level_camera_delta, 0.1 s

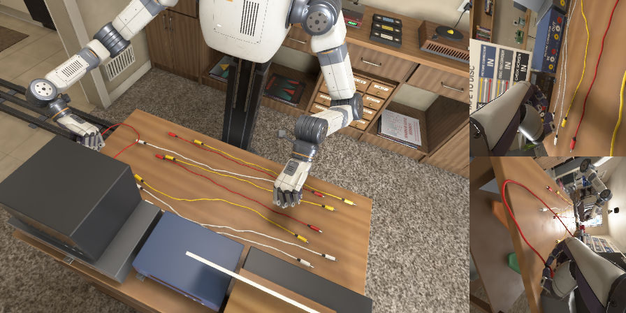R -407 737 536, 4 83 -55, 100 0 7, 1, tips 18 34 107, 19 57 107, 6 44 63, -10 41 57, -21 41 52. L 233 671 356, 33 85 -41, 78 0 62, 5, tips 18 -33 106, 18 -62 108, 6 -43 74, -10 -40 66, -21 -39 59. Camera 1572, 8 79 61, 99 -10 0

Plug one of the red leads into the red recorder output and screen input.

R466485513501519499499t501507496i501495497m500502499r499501499l500500500 L500500500500500500501t500500501i500500499m500500500r500500500l500500500
